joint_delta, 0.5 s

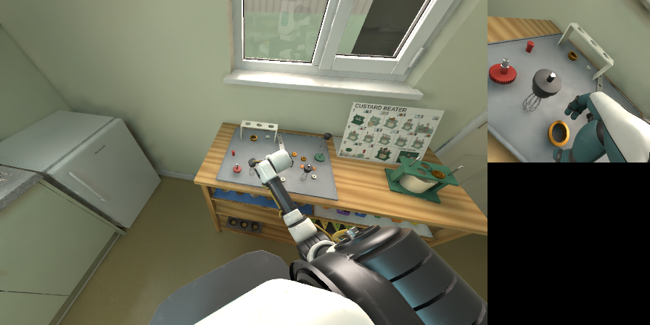R joints 7 17 101 -1 -75 29, 472 -363 903, 0 0 -100, 90 -45 -1, 57, tips 15 11 124, 24 83 125, 7 83 125, -10 40 66, -22 39 60. Torso joints 441. Base. Head -25 48. Camera 63 -38 1542, 61 -28 -74, -42 -91 0

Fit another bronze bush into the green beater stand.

R494489465488541501501t500500500i500500500m500500500r500500500l500500500 B500500500
